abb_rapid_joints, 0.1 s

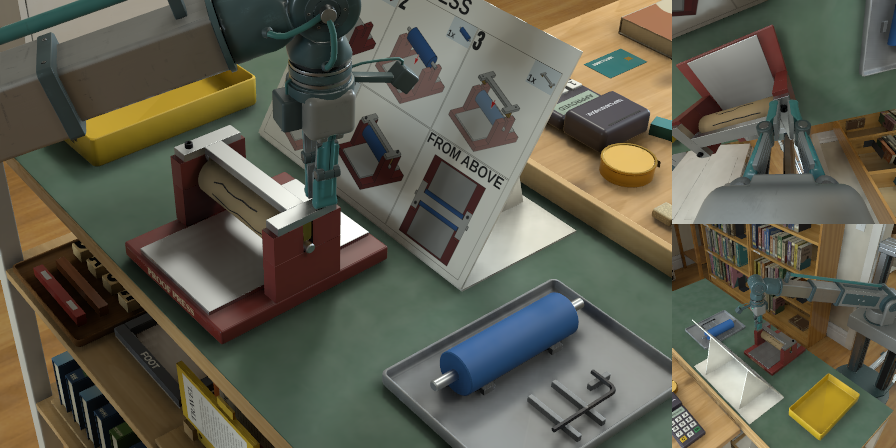R joints 27 106 130 134 0 -106 168, 669 -319 143, 0 0 -100, -26 -97 0, 9. Torso joints 541. Base. Camera 70 -1090 832, 50 62 -60, 78 -62 0
MoveAbsJ [27.3,105.9,130.1,134.4,0.3,-105.9,167.9], vmax, fine, tool0;
g_MoveTo 8.8;
Set_torso [541.4];
Set_base [0.0,0.0,0.0];

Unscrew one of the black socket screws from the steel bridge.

MoveAbsJ [27.3,105.9,130.2,134.5,0.3,-106.0,156.4], vmax, fine, tool0;
g_MoveTo 0.0;
Set_base [-0.3,0.0,0.0];
